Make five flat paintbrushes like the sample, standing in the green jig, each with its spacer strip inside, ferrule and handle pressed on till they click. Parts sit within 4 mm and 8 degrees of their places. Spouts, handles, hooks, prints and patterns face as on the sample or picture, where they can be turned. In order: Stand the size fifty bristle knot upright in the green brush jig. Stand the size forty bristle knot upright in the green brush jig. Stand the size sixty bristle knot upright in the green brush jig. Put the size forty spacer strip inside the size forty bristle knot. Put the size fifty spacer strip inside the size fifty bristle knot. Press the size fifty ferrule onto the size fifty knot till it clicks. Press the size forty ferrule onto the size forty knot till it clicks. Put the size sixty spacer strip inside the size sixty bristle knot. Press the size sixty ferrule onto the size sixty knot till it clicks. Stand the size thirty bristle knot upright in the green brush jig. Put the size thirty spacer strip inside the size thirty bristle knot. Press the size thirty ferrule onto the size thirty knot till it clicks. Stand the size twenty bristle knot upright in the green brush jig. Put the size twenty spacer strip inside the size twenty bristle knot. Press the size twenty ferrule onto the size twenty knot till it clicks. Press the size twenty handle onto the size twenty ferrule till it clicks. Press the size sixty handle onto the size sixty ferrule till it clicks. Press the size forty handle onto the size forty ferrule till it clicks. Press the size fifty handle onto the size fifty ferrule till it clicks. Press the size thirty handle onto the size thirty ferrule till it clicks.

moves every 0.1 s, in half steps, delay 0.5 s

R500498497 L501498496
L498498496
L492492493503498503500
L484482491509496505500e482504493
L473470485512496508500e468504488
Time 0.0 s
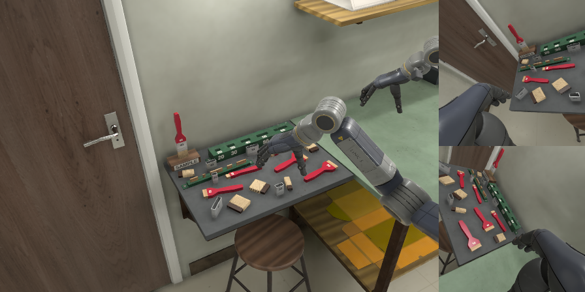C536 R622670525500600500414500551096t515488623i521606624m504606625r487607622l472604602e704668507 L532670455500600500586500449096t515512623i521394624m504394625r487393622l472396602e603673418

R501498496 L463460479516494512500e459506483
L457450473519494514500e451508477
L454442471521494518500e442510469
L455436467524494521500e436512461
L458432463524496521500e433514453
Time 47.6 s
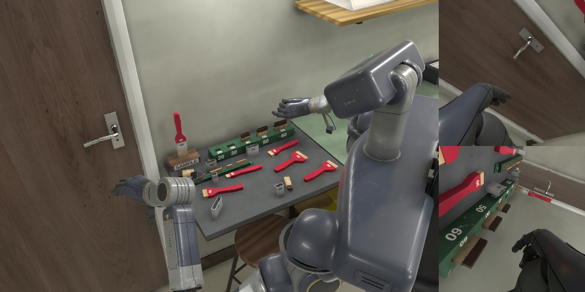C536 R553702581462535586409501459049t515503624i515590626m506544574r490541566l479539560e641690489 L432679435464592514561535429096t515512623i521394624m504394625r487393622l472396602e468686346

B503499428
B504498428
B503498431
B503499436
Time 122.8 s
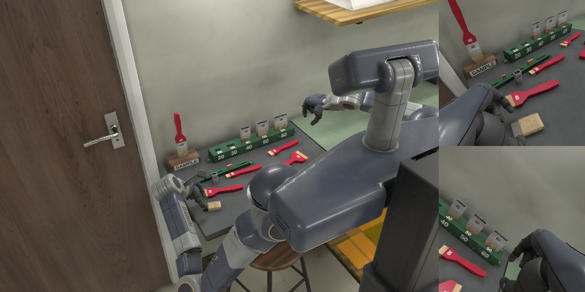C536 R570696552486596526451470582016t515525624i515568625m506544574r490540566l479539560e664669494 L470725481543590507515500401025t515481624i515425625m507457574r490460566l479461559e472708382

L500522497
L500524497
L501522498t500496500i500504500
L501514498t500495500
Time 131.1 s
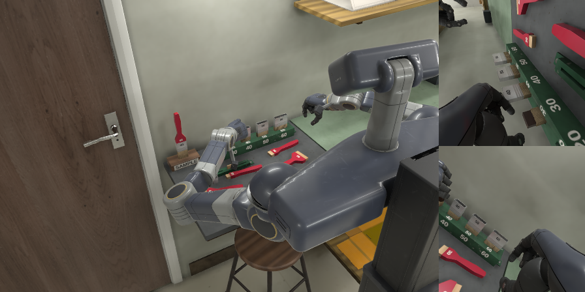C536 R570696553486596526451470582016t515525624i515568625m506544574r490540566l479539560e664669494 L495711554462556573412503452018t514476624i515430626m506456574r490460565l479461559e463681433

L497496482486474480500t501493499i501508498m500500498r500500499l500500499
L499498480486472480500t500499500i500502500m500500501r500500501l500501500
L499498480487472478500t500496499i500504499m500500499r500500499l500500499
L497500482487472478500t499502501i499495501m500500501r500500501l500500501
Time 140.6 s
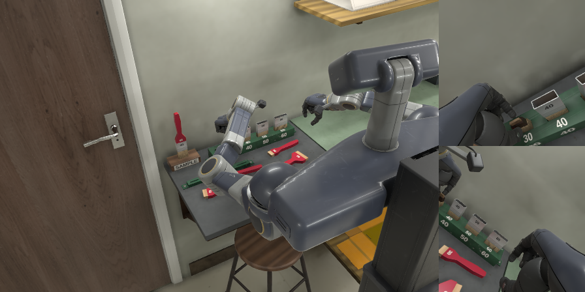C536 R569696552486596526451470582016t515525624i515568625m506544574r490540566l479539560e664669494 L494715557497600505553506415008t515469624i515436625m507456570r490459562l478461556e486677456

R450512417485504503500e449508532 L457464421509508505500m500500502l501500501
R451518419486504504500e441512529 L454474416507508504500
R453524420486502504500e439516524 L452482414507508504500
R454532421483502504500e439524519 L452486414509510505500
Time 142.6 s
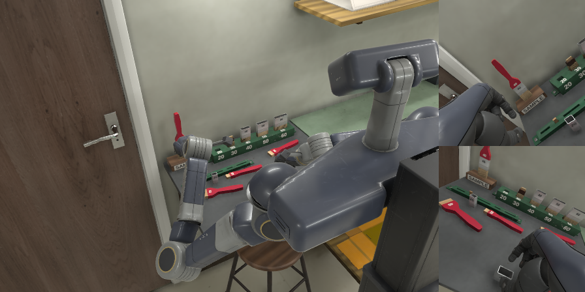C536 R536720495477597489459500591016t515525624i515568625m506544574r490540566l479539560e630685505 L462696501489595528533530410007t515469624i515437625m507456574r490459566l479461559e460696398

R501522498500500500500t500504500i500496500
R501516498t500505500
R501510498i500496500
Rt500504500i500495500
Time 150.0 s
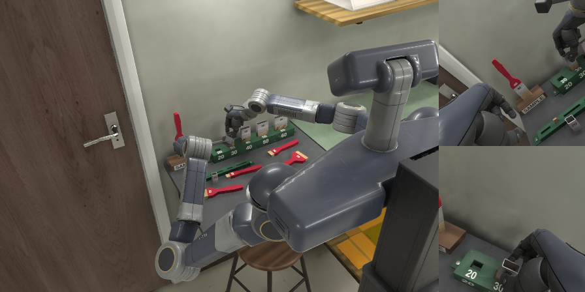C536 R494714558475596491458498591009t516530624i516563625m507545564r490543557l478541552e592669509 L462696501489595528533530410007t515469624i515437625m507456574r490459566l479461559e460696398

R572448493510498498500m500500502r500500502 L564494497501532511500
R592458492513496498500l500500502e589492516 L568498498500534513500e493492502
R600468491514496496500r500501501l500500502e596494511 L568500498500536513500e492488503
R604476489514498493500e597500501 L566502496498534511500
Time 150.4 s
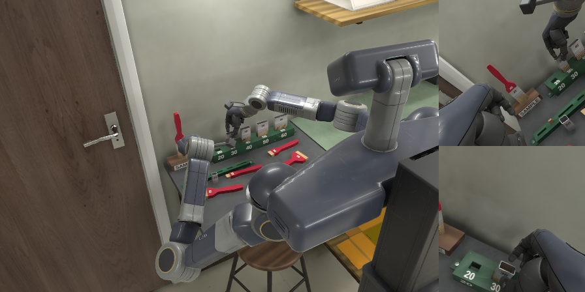C536 R495709558476597492459498591015t515526624i515569625m506543572r490540563l478540556e593668509 L466696501488595529524531408017t515476624i516430625m507456574r490459566l479461559e460697398

R604482489514498493500e596506493 L564502497499534510500
R607488489515496495500e600506485 L564504497501534511500
R607492489514496496500 L566506496501534511500
R607494489512498495500 L565508498500534513500
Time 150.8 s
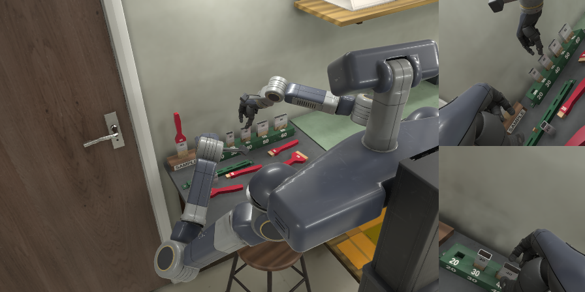C536 R511699556477597500457490590016t515526624i515569625m506543574r490540566l478540558e608666513 L480695501487594532497531405017t515476624i516430625m507456574r490459566l479461559e460696398

R606498491514498493500e595514460 L564510497500534513500
R603502491515496495500e594510452 L562512495499534510500
R599504490514496496500e587512445 L562514495499534510500
R583506490510498495500e567514450 L561516497500534513500
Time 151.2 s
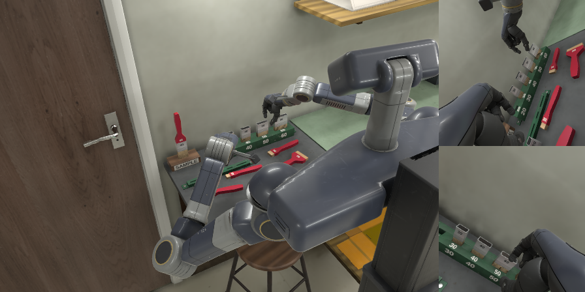C536 R535695555481598511455481587016t515526624i515569625m506543574r490540566l478539559e630666512 L494696500487593535469530410017t515476624i516430625m507456574r490459566l479461559e459694400

R556504493507498495500e544508464 L561518497500534513500
R530504496504500498500e523502480 L558522497499534510500
R510502498e508498494 L555524497499534510500
L556526496501534511500
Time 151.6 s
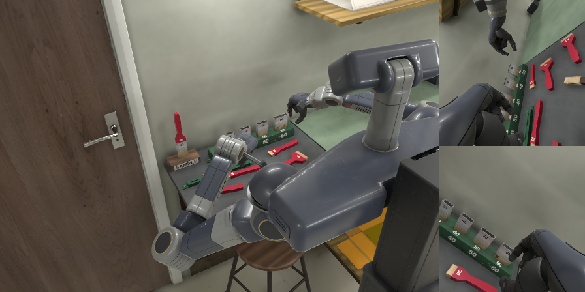C536 R558695553484596522452473584016t515526624i515569625m506543574r490540566l478539559e652669503 L508699500488592537444525421017t515476624i516430625m507456574r490459566l479461559e458692404

L555528497501534511500
L554532496500534513500
L551536496498534511500
L548540496499534510500
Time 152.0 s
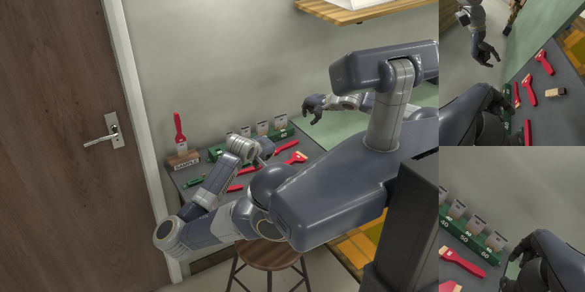C536 R569696552486595526451470582016t515526624i515569625m506543574r490540566l478539559e663672494 L522703500490591540423518439017t515476624i516430625m507456574r490459566l479461559e458690411

L542542497501534511500
L537544497499530510500e512496529
L530546496499524507500e511500520
L518538497500516506500e509506511
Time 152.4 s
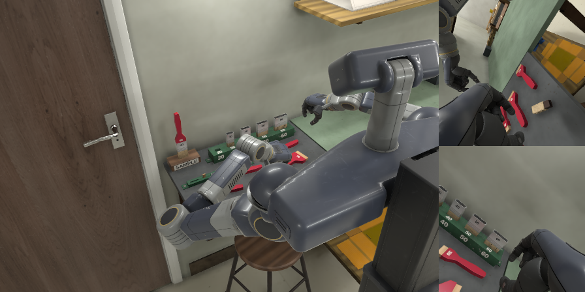C536 R569696553486595526451470582016t515526624i515569625m506543574r490540566l478539559e663671494 L534710500492590542408510461017t515476624i516430625m507456574r490459566l479461559e459688419

L508526497500508503500e506508502
L501514496e503506497
L500506497
L498500499
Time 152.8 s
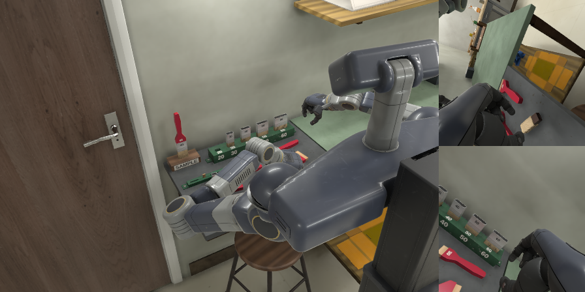C536 R569696553486595526451470582016t515526624i515569625m506543574r490540566l478539559e663671494 L544720500495590543401502485017t515476624i516430625m507456574r490459566l479461559e462687427

hold
hold
hold
L498502499
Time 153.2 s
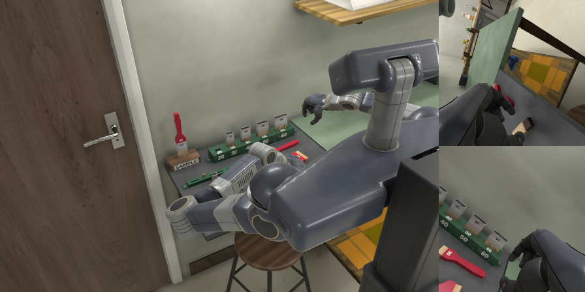C536 R569696553486595526451470582016t515526624i515569625m506543574r490540566l478539559e663671494 L546726499496590543400500490017t515476624i516430625m507456574r490459566l479461559e464688428

L498508499
L498516499503500500500
L497522497
L497524497
L498520499t500497501i500504500
L501514498t500496501
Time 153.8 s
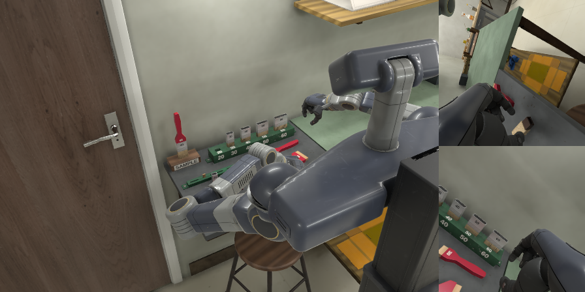C536 R569696553486595526451470582016t515526624i515569625m506543574r490540566l478539559e663671494 L545726500496590543400500490017t515476624i516430625m507456574r490459566l479461559e464688428

L501508498t500496500i500505500
L500504497t500494500i500505500
Li500505500
Lt500496500i500505500
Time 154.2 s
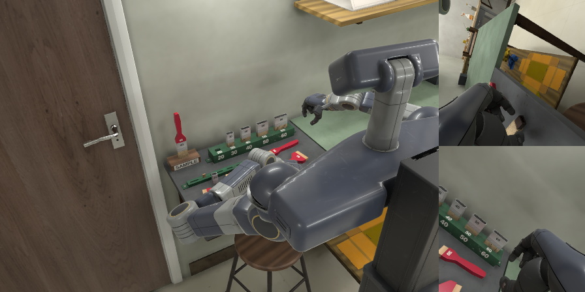C536 R569696553486595526451470582016t515526624i515569625m506543574r490540566l478539559e663671494 L545731500496590544400500490017t515476624i516430625m507456574r490459566l479461559e464691425

Lt500495500i500505500
Lt500499500i500501500
Lt501494498i501505498m500500499
L500498497t501490497i502509497m500500497r500500497l500500498
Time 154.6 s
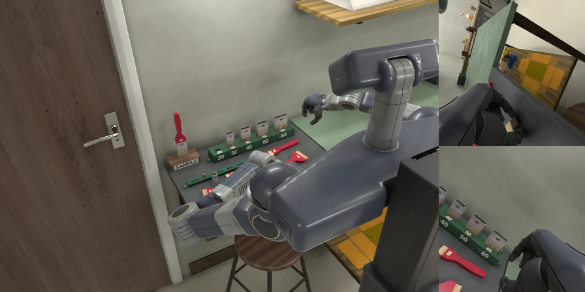C536 R569696553486595526451470582016t515526624i515569625m506543574r490540566l478539559e663671494 L545733500496590544400500490009t515470625i516436626m507456574r490459566l479461559e465692425

L500490497t501488496i502511496
L498478499t501489497m500500497r500500497l501500497
L497466500499504504500m500500497r500500497
L495456503498508509500i501511497m500500497l501499498
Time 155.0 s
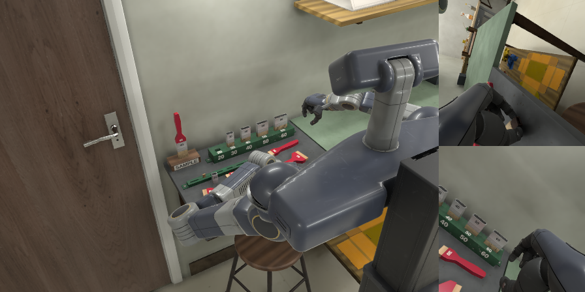C536 R569696553486595526451470582016t515526624i515569625m506543574r490540566l478539559e663671494 L545733500496590544400500490006t515468625i515439626m507456574r490459566l479461559e465692425

L491458508495516515500m500500497r500500497l500500498
L484466513495522522500e497442550
L481472516493524523500m500500497r499500497l500500498e502440549
L480474517493524523500
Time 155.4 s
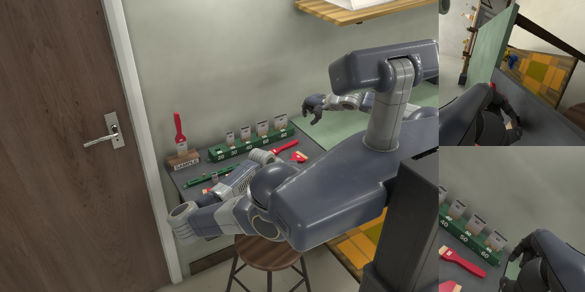C536 R569696553486595526451470582016t515526624i515569625m506543574r490540566l478539559e663671494 L545730500496590544400500490004t515467624i516440625m507456571r490459562l479461557e465691425

L477476517493526526500m500500497r500499498l500499498
L476478516493526526500
L476478519493526526500m500499498r500499499
L476480519493526526500m500499498r499499499l500499499
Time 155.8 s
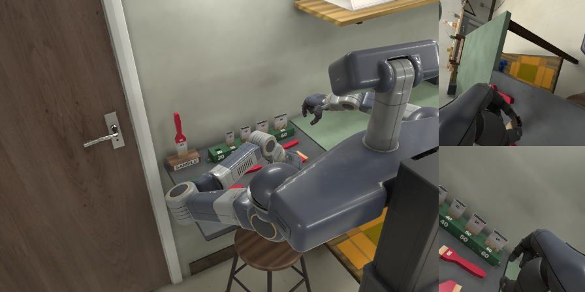C536 R569696553486595526451470582016t515526624i515569625m506543574r490540566l478539559e663671494 L542721502489590542401486504004t515467624i516440626m507456567r491460559l479461554e464681434

L476484519495524525500
L473486519493524526500
R500498497 L473486519493526526500r500499499
L473486519493526526500
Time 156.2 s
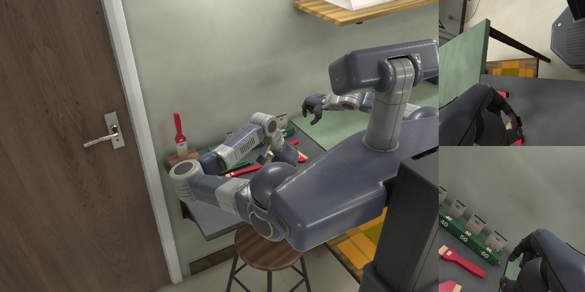C536 R569696553486595526451470582016t515526624i515569625m506543574r490540566l478539559e663671494 L536716506480589540408469525004t515467624i516440626m507456564r490459557l479460552e467670444

L473488519493526526500
L473488519493526526500e530464523
L470488519493524526500
L470490519495524525500
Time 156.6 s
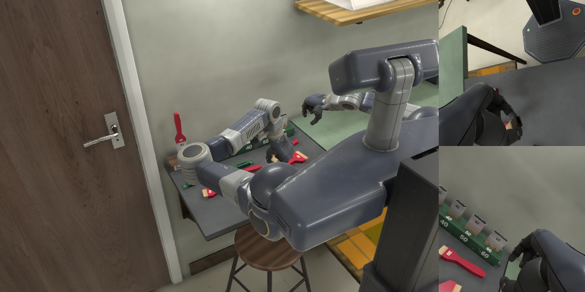C536 R569696553486595526451470582016t515526624i515569625m506543574r490540566l478539559e663671494 L530713511470587540423453544004t515467624i516440626m507455563r490458556l478459551e472661452

L473492519495526525500
L473492519493526526500
L472494518493526526500
L470494519493526526500
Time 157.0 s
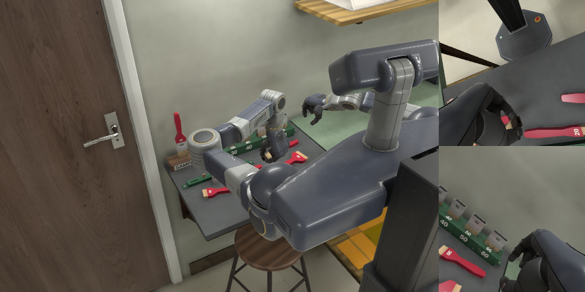C536 R569696553486595526451470582016t515526624i515569625m506543574r490540566l478539559e663671494 L524710516462582543444443560004t515467624i516440626m507455563r490458556l478459551e479654457

L470494519493524526500
L470494519493524526500
L470496519493526526500
L470496519495526525500
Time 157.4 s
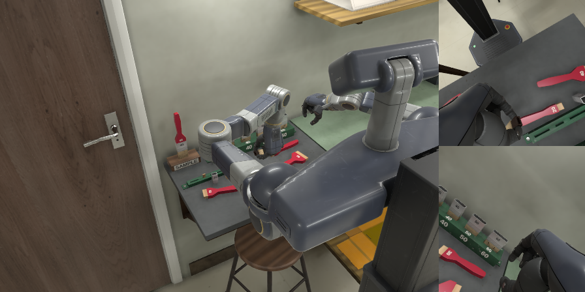C536 R569696553486595526451470582016t515526624i515569625m506543574r490540566l478539559e663671494 L518708521455576547469438572004t515467624i516440626m507455563r490457556l478459551e486650461

L470496519495526525500
L470496519493526526500e517492504
L470498519493526526500e517488504
L469498518493526526500e512498505
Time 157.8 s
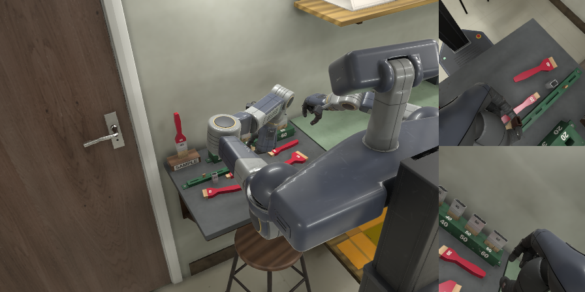C536 R569696553486595526451470582016t515526624i515569625m506543574r490540566l478539559e663671494 L510707527450569553500439580004t515467624i516440626m507455563r490457556l478459551e493647464

L469498518495526525500e507500504
L469500518495526525500
L470498519493526526500
L470500519493524526500
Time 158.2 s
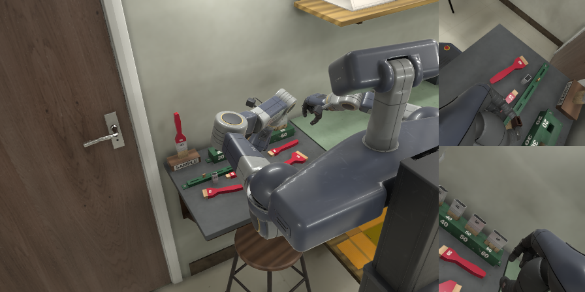C536 R569696553486595526451470582016t515526624i515569625m506543574r490540566l478539559e663671494 L504706532449563559525445580004t515467624i516440626m507455563r490457556l478459551e495646465

L469500518495524525500
L469500518495526525500
L467502517493526526500
L469502518492526525500
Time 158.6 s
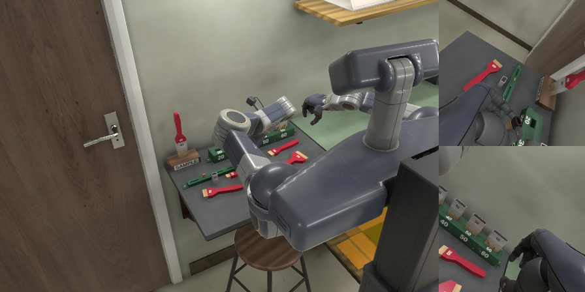C536 R569696553486595526451470582016t515526624i515569625m506543574r490540566l478539559e663671493 L497706537450556566551457575004t515467624i516440626m507455563r490457556l478459551e497645466

L467502519493526523500
L467504519495524525500
L471510515495522522500
L478514510496518517500
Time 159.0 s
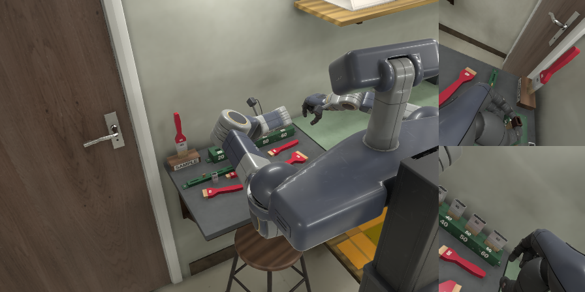C536 R569696553486595526451470582016t515526624i515569625m506543574r490540566l478539559e663671494 L491706542453550573571472564004t515467624i516440626m507455563r490457556l478459551e496645466

L488512505498510511500
L494510500499504504500
L498506499
hold
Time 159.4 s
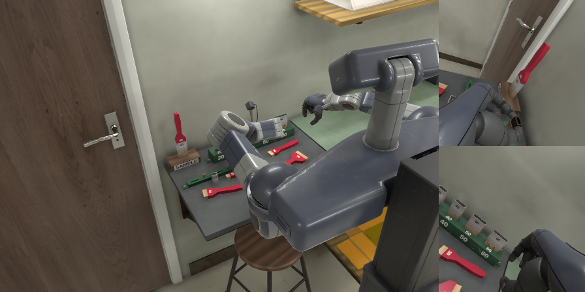C536 R569696553486595526451470582016t515526624i515569625m506543574r490540566l478539559e663671494 L484707548459545579586491550004t515467624i516440626m507455563r490457556l478459551e495646465

hold
L495500496503500497500
L494504498
L495506496501500498500
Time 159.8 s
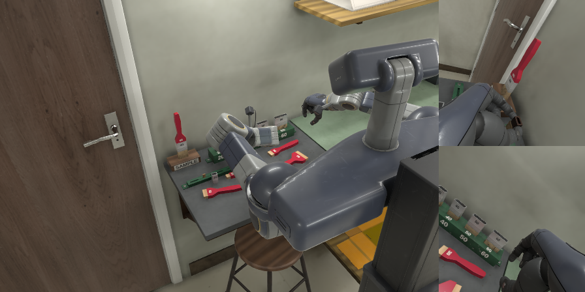C536 R569696553486595526451470582016t515526624i515569625m506543574r490540566l478539559e664671493 L482710549462544581590498544004t515467624i516440626m507455563r490457556l478459551e494648465

L498510496e507506504
L500510497
L501510498
L500518497
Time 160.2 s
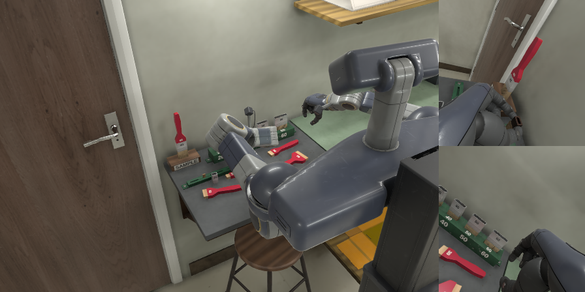C536 R569696553486595526451470582016t515526624i515569625m506543574r490540566l478539559e663671494 L481710549462544581590497544004t515467624i516440626m507455563r490457556l478459551e493648465

L498524496
L500526497
L500524497e497536497
L500514497
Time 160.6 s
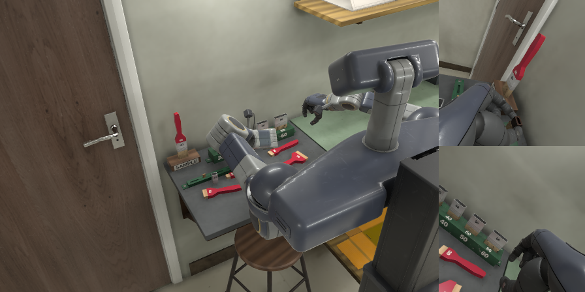C536 R570696553486595526451470582016t515526624i515569625m506543574r490540566l478539559e664671494 L481713549462544581590496544004t515467624i516440626m507455563r490457556l478459551e494649465

L497504497
hold
hold
L498500496t499492498i501508498
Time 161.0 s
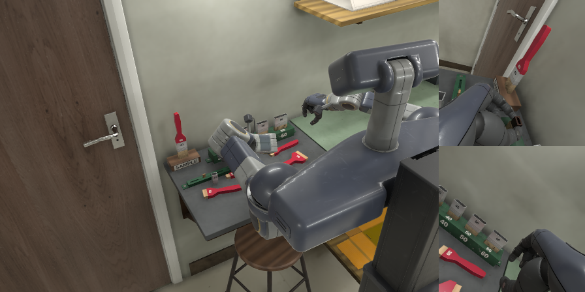C536 R569696553486595526451470582016t515526624i515569625m506543574r490540566l478539559e663671494 L481718549462544582590496544004t515467624i516440626m507455563r490457556l478459551e495653465

L498498496t500497499i501503499
Lt500501500i500499500
Lt500502500i499498500
Lt500503500i499497500
Lt500503500i500496500
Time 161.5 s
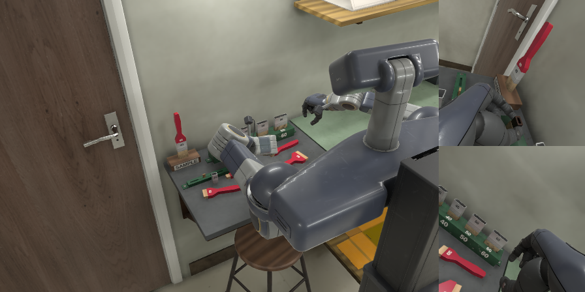C536 R570696553486595526451470582016t515526624i515569625m506543574r490540566l478539559e663671494 L481719549462544582590496544004t516467624i516440626m507455563r490457556l478459551e494656465

Lm500500501r500500501
Lt500501500i500498500m500500502r500502503l500501504
Rt500503500i500495500 L500492497t500504500i500495500m500501507r500502506l500501503
L500484497m499501504r500501504l501502506
Rt500503501i500495500 L492472493501498498500m499501507l501501504
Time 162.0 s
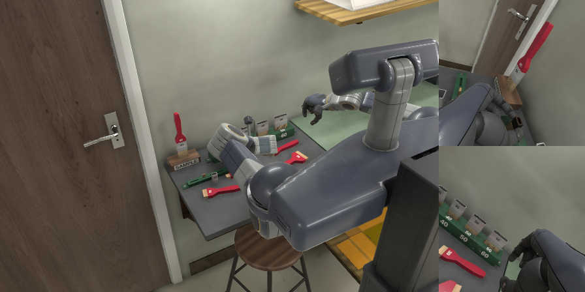C536 R569696553486595526451470582016t515526624i515569625m506543574r490540566l478539559e663671494 L481719549462544581590496544008t516470625i515438626m507455563r490457556l478459551e494656465

Rt500503501 L483460486501496498500m500500505r500500502l501501504
R491498495t500504499i501494499m500500499 L465458470500492500500m500500505
R479496490497500500500t500502500i500499500m500501500 L445468450500486500500r500500502
R458494485496500502500t499500500 L430478440500482500500r500500502e457470476
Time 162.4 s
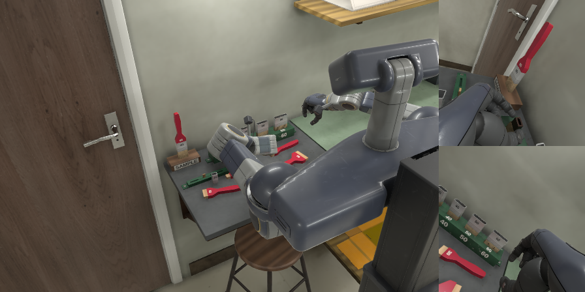C536 R569696553486595526451470582015t515526624i515568625m506543574r490540566l478539559e663671494 L481719549462544581590496544013t516473625i515434626m507456566r490459559l478460554e494655465

R433494477493500502500m500500501 L423484436500480500500r500500502e454476471
R414494471492502501500 L421488435500480500500r500500502e454480468
R404496468490502502500 L420490434500480500500
R402498466490502502500 L421490432500480500500
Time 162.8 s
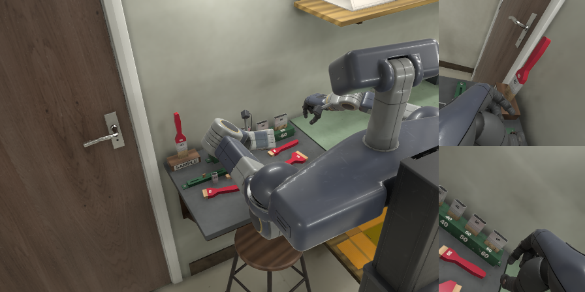C536 R569696552486595526451470582007t516530625i516562625m506543574r490540566l478539559e663671494 L477711546460544580588496547017t515476625i515430626m506456573r490460563l479461559e489650463

R404500465490502502500e409490538 L421492432500480500500
R404502465492502503500e410486531 L421492432500480500500
R405506466490502502500 L423494433500480500500
R405508466490500502500 L421496435500480500500
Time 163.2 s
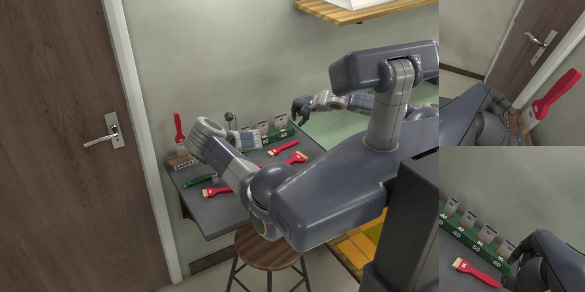C536 R555695548485597521452474584008t515531625i516562626m506544575r490540566l478539559e652670502 L460708532449544574581496559017t515476625i516430626m506456574r490460565l479461559e478644456

R405510466490500505500 L421496435500480500500
R407516467489502504500e409498501 L423496433500480500500e473492464
R408518469490502502500e409494496 L423496433500480500500
R408520469492502503500e413500488 L424496435500480500500
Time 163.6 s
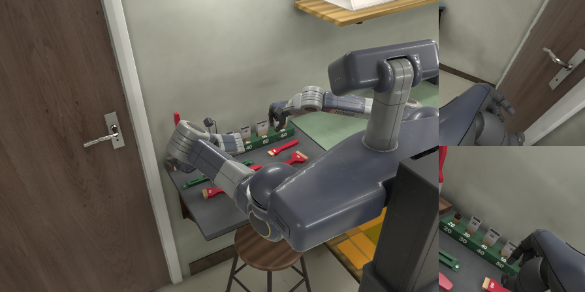C536 R533696541483598514454480586008t515531625i516562626m506544575r490540566l478539559e632668511 L442706517438544565571496570017t515476625i516430626m506456574r490460566l479461559e468640448

R411524468492502503500e413504481 L423498433499480502500
R413530470492502503500e416506475 L421498435500480503500
R413536470490500505500e420506471 L423500436502480501500
R417542471489500504500 L424500435500480500500e474526457
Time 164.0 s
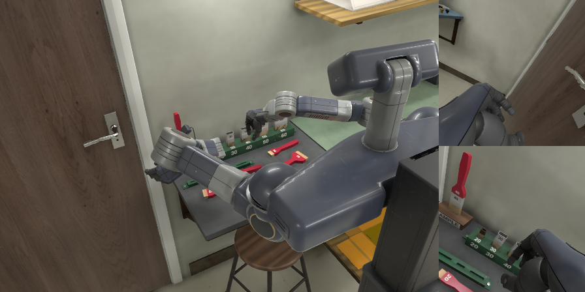C536 R512699533482598505455487588008t515531625i516562626m506544575r490540566l478539559e611668513 L424705502429544555559495580017t515476625i516430626m506456574r490460566l479461559e461638438

R423548473489502504500 L424500435500480500500
R433554477492502503500 L426502436500482500500
R451556484495502503500 L430502440500482500500
R471546491 L442500450500484500500
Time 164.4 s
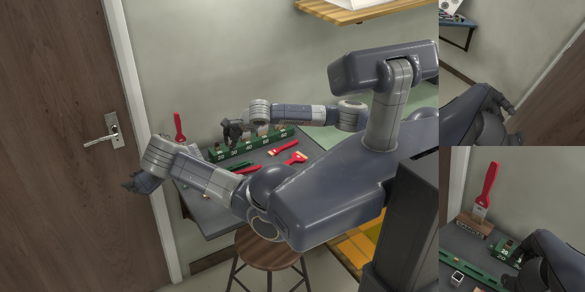C536 R491704526480598499456492590008t515531625i516562626m506544575r490540566l478539559e591668509 L405705487421544543546496589017t515476625i516430626m506456574r490460566l479461559e455638430

R488530495499500502500 L462500467500490500500
R500514497 L482500482500494500500
R504504498
L503496497
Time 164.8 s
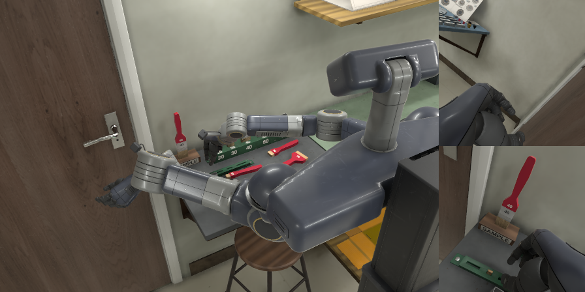C536 R472715520478597491457499590008t515531625i516562626m506544575r490540566l478539559e575671500 L387706472416544531533496594017t515476625i516430626m506456574r490460566l479461559e450642421

hold
hold
hold
hold
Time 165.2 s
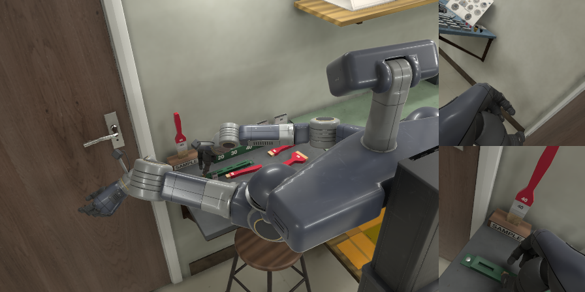C536 R468723518478597489458500591008t515531625i516562626m506544575r490540566l478539559e571673496 L377707464413544523524496597017t515476625i516430626m506456574r490460566l479461559e449644418

R504498501 L504496501
hold
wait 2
R503502497499500502500
R504508498
